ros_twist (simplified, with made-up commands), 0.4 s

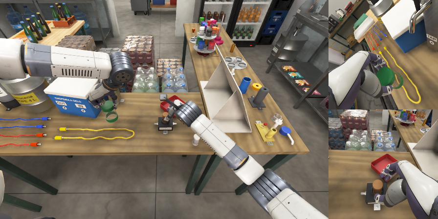R 605 76 100, 9 49 -87, 98 -20 -1, 45, tips 15 17 124, 24 77 125, 6 77 125, -10 40 66, -21 39 60. L 518 316 209, 0 0 -100, 3 -100 0, 46, tips 15 -15 124, 25 -76 125, 6 -76 125, -10 -43 56, -22 -42 51. Base. Head 10 48. Camera 128 14 661, 67 11 -74, 17 -99 0

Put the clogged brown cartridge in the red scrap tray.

right_twist: {linear: {x: 0.007, y: 0.019, z: -0.035}, angular: {x: 0.00, y: 0.00, z: 0.00}}
right_gripper: {position: 0.030}
right_thumb: {thumb_x: 0.000, thumb_y: 0.022, thumb_z: 0.000}
right_index: {index_x: 0.000, index_y: -0.028, index_z: 0.000}
right_middle: {middle_x: 0.000, middle_y: -0.027, middle_z: 0.001}
right_ring: {ring_x: 0.000, ring_y: 0.000, ring_z: 0.000}
right_little: {little_x: 0.000, little_y: 0.000, little_z: 0.000}
left_twist: {linear: {x: 0.000, y: 0.000, z: 0.000}, angular: {x: 0.00, y: 0.00, z: 0.00}}
left_gripper: {position: 0.031}
left_thumb: {thumb_x: 0.000, thumb_y: 0.004, thumb_z: 0.000}
left_index: {index_x: 0.000, index_y: 0.000, index_z: 0.000}
left_middle: {middle_x: 0.000, middle_y: -0.003, middle_z: 0.000}
left_ring: {ring_x: 0.000, ring_y: 0.000, ring_z: 0.000}
left_little: {little_x: 0.000, little_y: 0.000, little_z: 0.000}
cmd_vel: {linear: {x: 0.000, y: 0.000}, angular: {z: 0.000}}
head: {pan: 0.00, tilt: 0.00}
